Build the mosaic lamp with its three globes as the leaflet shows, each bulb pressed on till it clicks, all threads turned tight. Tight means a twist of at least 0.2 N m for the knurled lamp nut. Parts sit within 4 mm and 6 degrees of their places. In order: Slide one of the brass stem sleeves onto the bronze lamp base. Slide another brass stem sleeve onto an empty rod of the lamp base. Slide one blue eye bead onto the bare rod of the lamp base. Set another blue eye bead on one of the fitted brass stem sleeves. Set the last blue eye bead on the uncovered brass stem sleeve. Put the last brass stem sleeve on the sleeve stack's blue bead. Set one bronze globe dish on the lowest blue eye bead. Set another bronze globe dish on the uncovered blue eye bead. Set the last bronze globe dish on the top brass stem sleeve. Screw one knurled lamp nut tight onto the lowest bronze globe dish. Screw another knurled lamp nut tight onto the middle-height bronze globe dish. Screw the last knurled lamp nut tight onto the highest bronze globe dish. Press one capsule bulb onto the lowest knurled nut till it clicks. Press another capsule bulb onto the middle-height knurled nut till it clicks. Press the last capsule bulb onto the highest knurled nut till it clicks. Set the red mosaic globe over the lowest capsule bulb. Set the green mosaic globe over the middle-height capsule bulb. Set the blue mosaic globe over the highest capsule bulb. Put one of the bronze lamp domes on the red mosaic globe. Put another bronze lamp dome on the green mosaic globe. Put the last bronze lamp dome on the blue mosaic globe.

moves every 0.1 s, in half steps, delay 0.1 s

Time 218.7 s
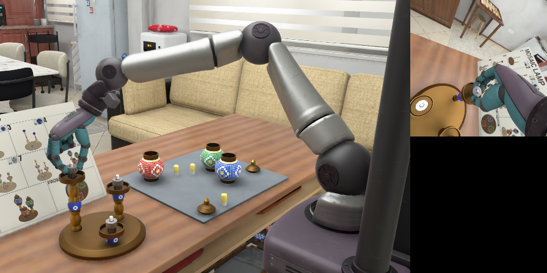C518 R424594474502600502407502464018t514530624i524563625m506562625r490541558l479540553e533520495

R504500501499622504500m500491497r499501499l500501499
R504498501500622503500
R503498500500626503500e459484355
R503498500503630503500
R503498500504636501500
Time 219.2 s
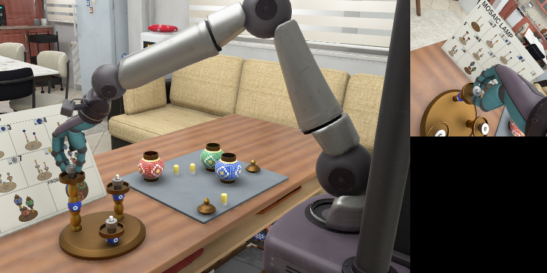C518 R424594474501600499413502548018t514530624i524563625m506562625r490542556l478541551e530505461

R503498500504638501500
R501498499504640501500
R501498499504640501500
R501498499503640500500e392606474
R501498499503634500500
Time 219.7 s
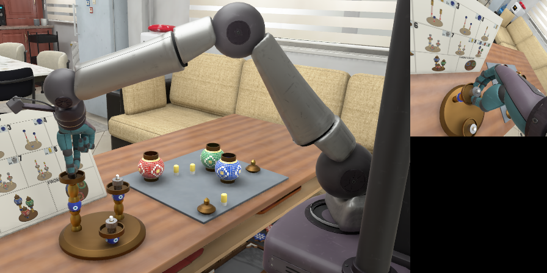C518 R424594474500600499481501598018t515529624i524562625m506561625r490542556l478541551e514514444

R503498500501618499500
R503498500501592499500t503513497i499495499m500494498r500501500
R503498500500558500500t501504499i500499499m500498499r500501500
R503498500500522500500t500499500i500501500m500501500r500499500
R503498500500484500500t501497500i500504500m500503500r500499500
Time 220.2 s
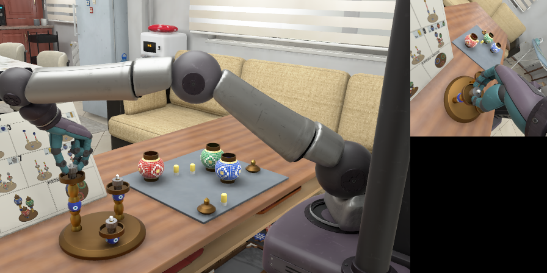C518 R424594474500600501560500580018t513529624i524562625m506561626r490542556l478541551e497535444

R503498500500450500500t501495500i500506500m500506500
R503498500500416500500t502493500i500507500m500510499r500498503l501498502
R504498499500388500500t502495500m500508499r500499506l500498505
R504498499500372500500t501499500m500504500l500499504e598390511
R504498499500364500500r500500503l500499503
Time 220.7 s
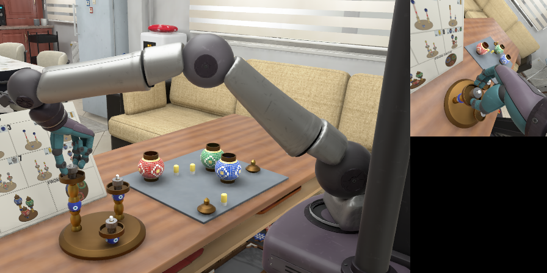C518 R424594474500600500530500595035t514521624i524570625m506571625r490540559l479540553e505524443

R503498497500362500500m500499500r500500502l500500502
R504496496500362500500m500499500r500500502
R504496496501362501500r500500502l501500502
R504498496500364503500r500500502l501500502
R504498499500370503500r500500502
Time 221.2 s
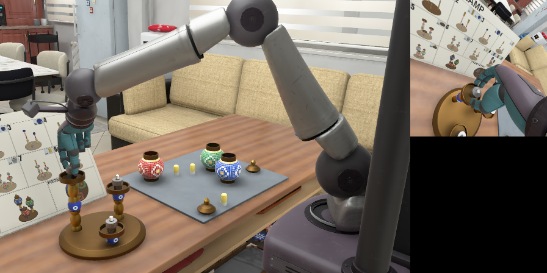C518 R424594474502600500438501579034t515522624i524571625m506571625r490540564l478539557e524506451

R503496500500378503500l500500502e546510639
R501494501500382503500r500500501
R501492501497382503500
R500490503497378503500
R499488504496372504500
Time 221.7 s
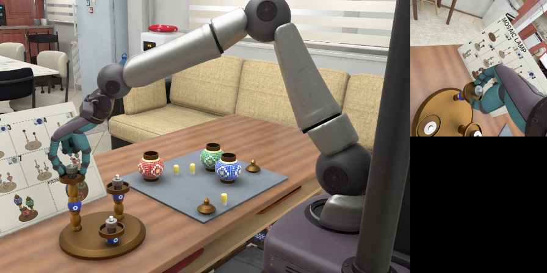C518 R425595473502600502400502502034t515522624i524571625m506571625r490540566l479539560e533509478

R500488506494368503500
R502490507494364503500
R503494506496372501500t500505500i500496500m500495500
R504498504494390500500
R504500501496418499500m500495500
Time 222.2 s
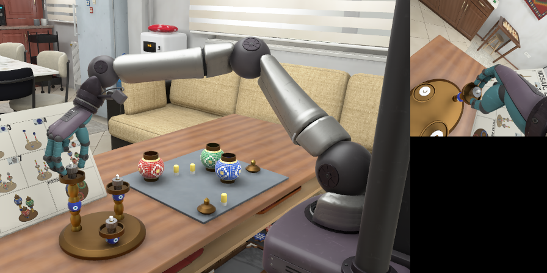C518 R424594474500600502438502421032t515523624i524570625m506570625r490540566l479539560e526534503

R504500501496450499500t500504500i500497500m500495500
R504498501499476499500t500504500i500497500m500495500
Rt500504500i500497500m500495500
Rt500499500i500497501m500500499
Ri500496500m500500499
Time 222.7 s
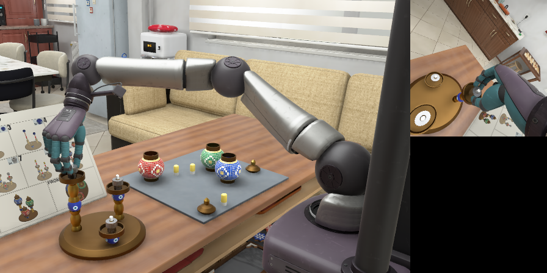C518 R424594474500600500471500404021t515528625i524565625m506564626r490540566l479539560e517544501

R504500501500504500500t500505499i499500500m500496499
R504498501500522500500t501512497i499497498m500492498r500500498l500500498
R503498503500546500500t501515496i499496498m500491497r500500497l501500497e541472520
R501498501500580500500i499495498
R503498500500608503500t502514496i499494498m499490496r500500497l501501497
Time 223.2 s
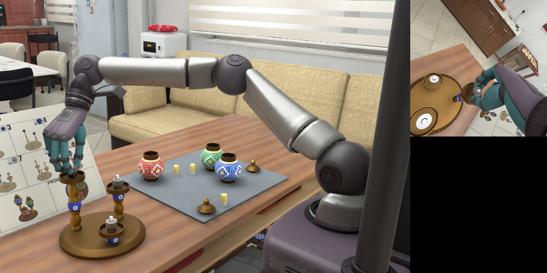C518 R424594474500600501462501408019t515530624i524564625m506564626r490540564l479539558e520542502

R503498500500626503500t502516495i499493498r500500497
R504498499500632503500t501513497i499495499m500492497l501500498
R503500500500630503500r500500497l500500498
R503500500500628503500t501516496i499494499m500492497l500500498
R504500501500624503500t502518494i499493498m500491496r500501497l500500498
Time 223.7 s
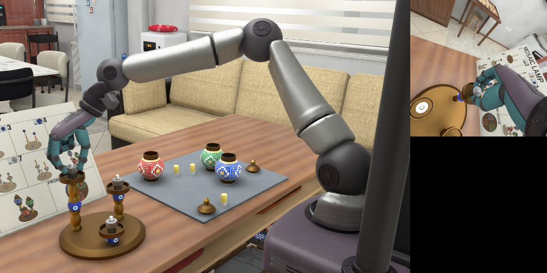C518 R424594474501600501406502467019t514529624i524563625m506563625r490540560l479540555e533518493

R504498501500622503500t503519494l500501498e478434326
R504498501500622503500m500490496r500501498
R503498503503626503500
R501496501503632503500
R501496501504636501500r499501499l500501499
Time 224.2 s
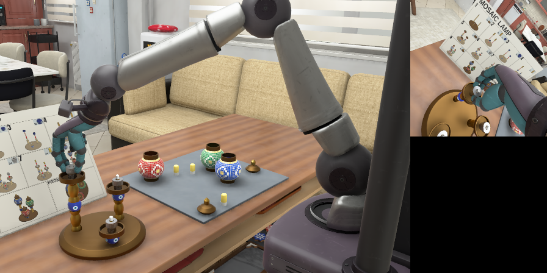C518 R424594474501600499415501552018t514530624i524563625m506563625r490541557l479541552e529504459

R501496501504636501500
R501496501504636499500
R503496500504628499500r500502499e406584462
R503498500504610499500
R504498499503582500500t502511497i499497499m500495498r500501500
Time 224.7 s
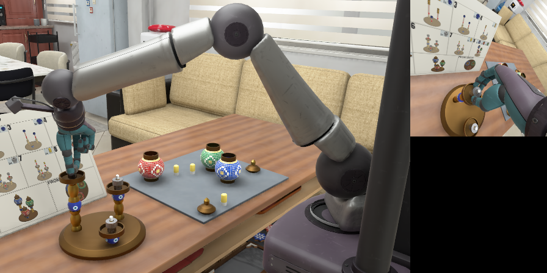C518 R424594474499600499493501600018t514529624i524562625m506562625r490542556l478542551e514514444

Rt501501500i500499500m500499500r500499500
R503498500500510497500t501498500i500502500m500502500
R504498499500474497500t501496500i500504500m500504500r500499500
R501498499500440497500t501494500i500508500m500509500r500499502l500499501
R504498499501406499500t502495500m500508500r500499504l500498504
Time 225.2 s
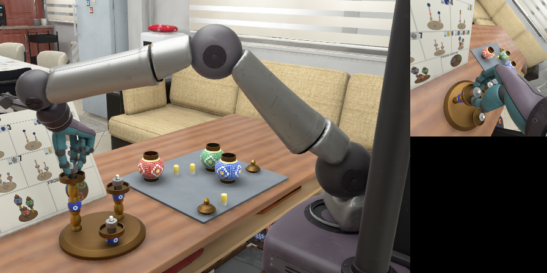C518 R424594474500600500523500597023t513526624i524564625m506564625r490542556l478542551e507521443

R504498499500384500500t501497500m500505500r500497505l500499503
R506498497500370500500t501500500m500501500r500499506l501499505
R504498496500366500500
R504498496500366500500r500501503l500500503
R503498497500370500500i500501501r500500502l500500502e563476602
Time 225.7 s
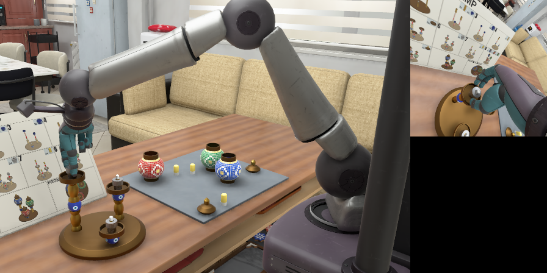C518 R424594474501600500448500585034t515522624i524570625m506571625r490540563l479540556e523507449

R504496499500374503500r500500502l500500502
R503496500500378503500r500500502
R501494501500380503500
R500492500497380503500l501499501
R500490503497378503500
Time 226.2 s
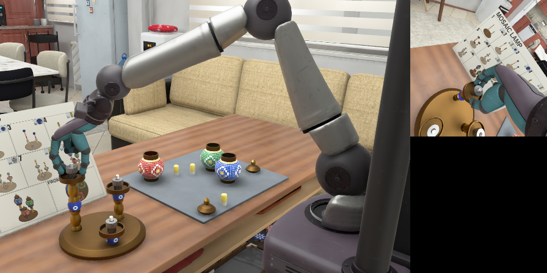C518 R425595473502600501402502520034t515522624i524572626m506571625r490540566l478540559e532507473

R501488504494372503500e486634662
R501488504494366503500e460648625
R503492506496364501500t500503500i500496500m500497500e431648580
R503496506496378501500t500505500i500493500m500495500
R503500503496396499500t500505500m500495500
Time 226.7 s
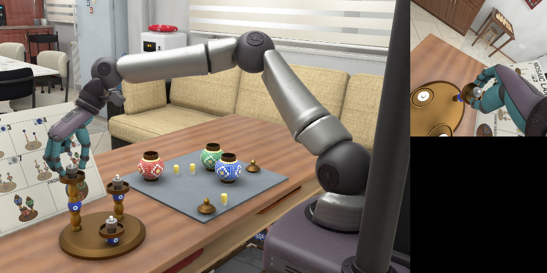C518 R424594473500600502430502429033t515523624i524571626m506571625r490540566l479539560e528531502

R504500501496428499500t500505500i500493500m500495500
Rt500505500i500493500m500495500
Ri499498499m500495500
Rt500499500i499499499m500495500
Rt500506498i499493498m500498499
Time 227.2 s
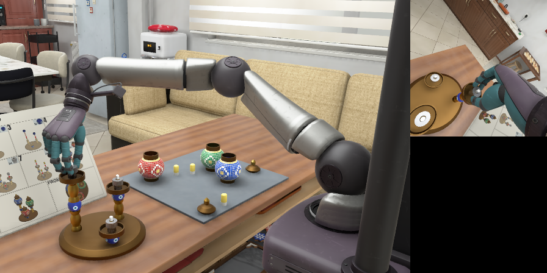C518 R424594474500600500471500404021t515528625i525564627m506563626r490540566l479539560e517544501

Rt501512496i499489497m500495497r500500497l500500498
R504500501500506500500t502519494i498486496m499492496
R504498501500528500500r500500497l501500497
R504498501500556500500t501513497i498490498m500494498r500500497l501501497
R501498501501590501500r500500497
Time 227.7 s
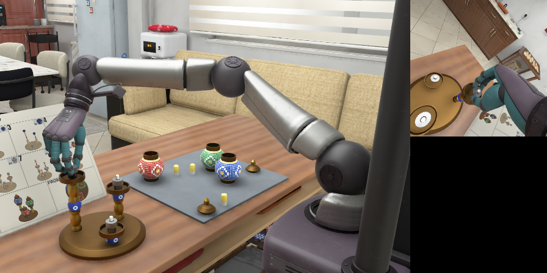C518 R424594474500600500467500406018t515529624i525562626m506562625r490540564l479539558e518543502

R501498501501614501500t502516496i498489497m500493497r500500497l500500498
R504500501500628503500t503518495i497488496r500500497l500500498
R504500501500634503500t503519494m500492497l500500498
R504502501500630503500r500501497l500501498
R504502501500624503500l500501498e507390340
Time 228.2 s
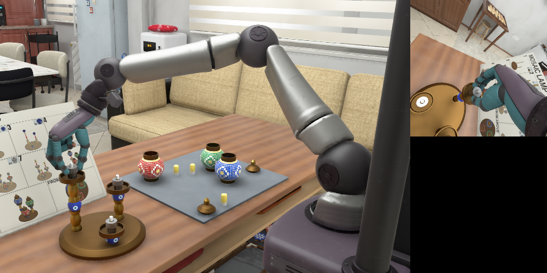C518 R424594473501600501411502455018t514529624i525561626m506562625r490540559l479540554e532522496

R506500503500620503500t504519494
R506500503500620503500
R504500501500622503500t505519494r499501499l500501499
R504498501501628501500
R504498501504634501500e440518387
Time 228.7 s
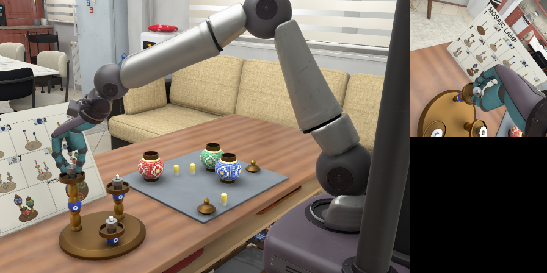C518 R424594474501600499408501539018t514529624i525562626m507562625r490541557l479541552e531505463

R504498501504636501500r500502499
R503498500504638501500
R503498500503638500500
R503498500504626499500
R503498497503606497500t503519494m499494497
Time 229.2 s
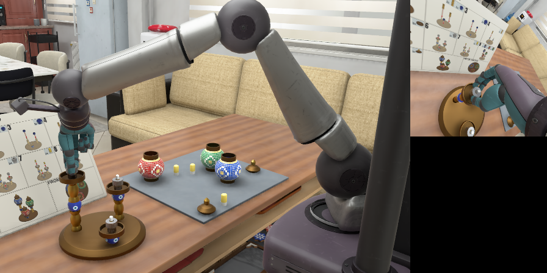C518 R424594474499600499480501598018t515528624i524561626m507561625r490543556l478541551e517512445

R503498497501574499500t502509498i499495499m500497499
Rt501500500i500501500m501500500
R504498499501502499500t501498500i500503500m501502500
R503500497501466499500t501496500i500505500m500504500
R501500499500432497500t502493500i500512499m500509500r500498502l500499501
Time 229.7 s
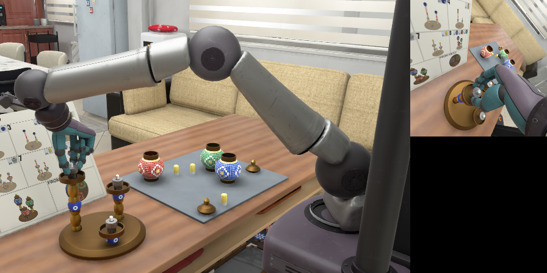C518 R424594474499600501528500596021t514526625i524563626m507562625r490543556l478541551e506522442

R504500499499400499500t501493500i500509500m499510500r500497504l500499503
R504498499499380499500t500498500i499505499m500506500r500498507l500499503e587422537
R506496497500368500500t500501500l501498506
R504498496500364500500m500499500r500499504l501499504
R504498496501366501500t500502500r500500502l500500503
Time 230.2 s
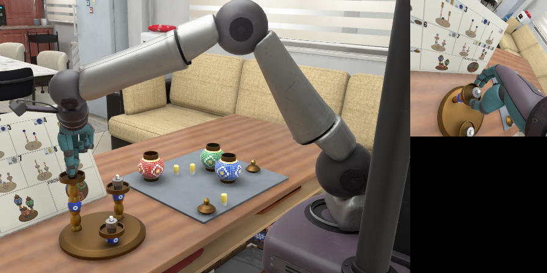C518 R424594474501600500462500593037t515521625i524572625m507572625r490540562l478540555e519509446

R504498499500370503500r500500502l500500502
R503496500500376503500r500500502
R501496501499382501500i500499500r500500502e540524652
R501494501499382501500
R501492501497382503500
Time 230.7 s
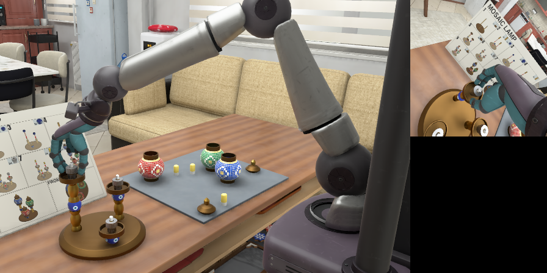C518 R424595473502600501403502526034t515522625i523572625m506571625r490540566l478539559e531505467

R501490504497376503500
R501488504496370504500
R501490504494366503500
R503492506496366501500t500504500i500497500m500497500
R504496504496378501500t500505500i500496500m500495500
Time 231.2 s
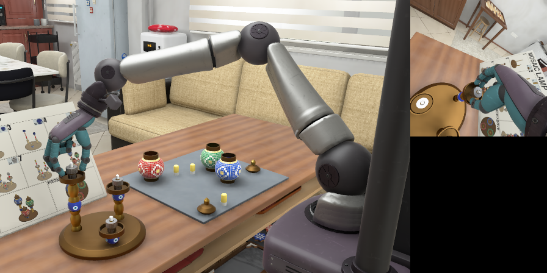C518 R424594473501600502419502442034t515522625i523571625m506571625r490540566l478539559e531526499

R504498501496398499500t500505500i500496500m500495500
R504500501496432499500t500505500i500496500m500495500
R504500501497462497500t500505500i500496500m500495500
R504500501499484499500t499500500i500496500m500495500
Rt500501500i501500500m500499500
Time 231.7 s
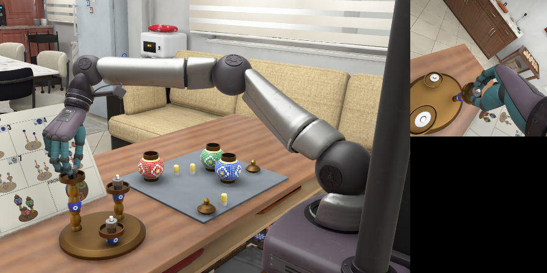C518 R424594474499600501469501405023t515528625i523566625m506565625r490540566l478539559e517543501

Rt500507498i500497499m500497499r500500499
Rt501515495i499495498m500495497r500500497l501501498
R504500501500510500500t501517495i499493498m500493497
R503498500500530500500t502516495i499492498m500492497r500500497l501501497e530486518
R504498499500560500500r500500497
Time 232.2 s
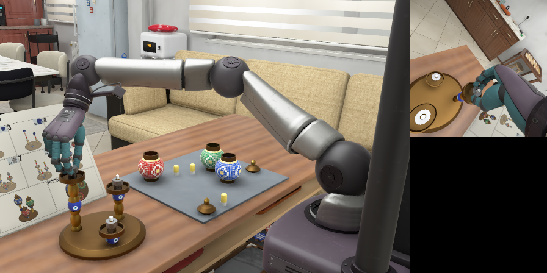C518 R424594474500600501472501404019t515530624i524565625m506563625r490540564l479540557e517543501

R503498500500592500500t503516495l500500498
R504498499500614503500t503518495i498492498m499492497r500500497l500500498
R504498499500628503500l500500498
R504500499500632503500t503519494r500501497l500501498
R503500500500630503500r500501497l500501498
